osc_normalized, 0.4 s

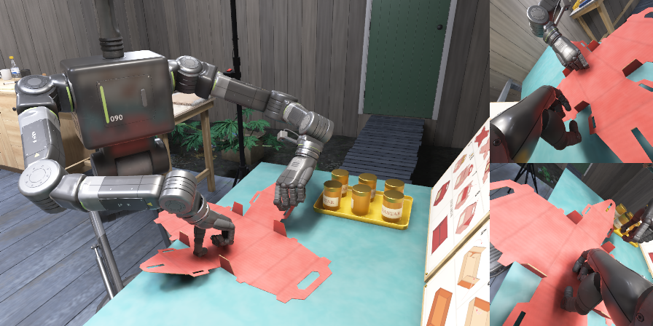R 495 36 0, 4 -10 -99, -25 96 -11, 18, tips 17 24 106, 17 70 107, 6 44 75, -10 40 66, -21 39 60. L 534 251 60, 13 -4 -99, -23 97 -7, 11, tips 18 -28 106, 17 -65 107, 6 -43 74, -10 -40 66, -21 -39 60. Base. Camera 1172 -269 554, -78 48 -40, 54 84 -5

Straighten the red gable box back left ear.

[0.003, -0.004, -0.002, 0.000, 0.000, 0.000, 0.47, 0.000, 0.000, 0.000, 0.000, 0.000, 0.000, 0.000, 0.000, 0.000, 0.000, 0.000, 0.000, 0.000, 0.000, 0.000, 0.060, -0.192, -0.210, 0.067, 0.061, -0.003, 0.86, 0.000, -0.011, -0.002, 0.004, 0.014, -0.003, 0.000, 0.000, 0.000, 0.000, 0.000, 0.000, 0.000, 0.000, 0.000, 0.000, 0.000, 0.000]
